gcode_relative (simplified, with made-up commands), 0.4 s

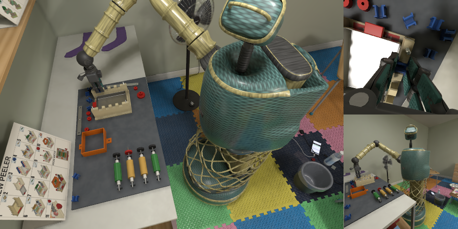R 744 -397 102, 0 1 -100, 3 -100 -1, 23. Base. Camera 434 569 1012, -9 -58 -81, -98 20 -4

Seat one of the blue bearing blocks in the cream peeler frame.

G91 G1 X-0.3 Y-0.4 Z1.2 A0.0 B0.0 C0.0 S34.8
